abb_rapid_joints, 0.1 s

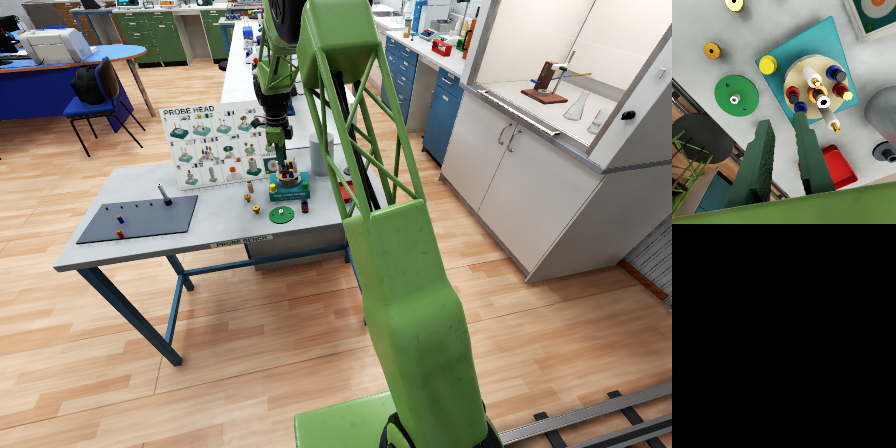R joints -11 38 89 0 52 -61, 901 163 156, 0 0 -100, 95 -32 0, 22. Torso joints 633. Base. Camera 21 176 679, 71 -16 -69, -22 -97 0
MoveAbsJ [-11.0,38.5,89.5,0.2,52.2,-60.6], vmax, fine, tool0;
g_MoveTo 21.6;
Set_torso [632.6];
Set_base [0.0,0.0,0.0];

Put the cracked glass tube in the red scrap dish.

MoveAbsJ [-10.0,40.3,85.5,0.0,53.9,-62.2], vmax, fine, tool0;
Set_base [0.1,0.1,0.0];
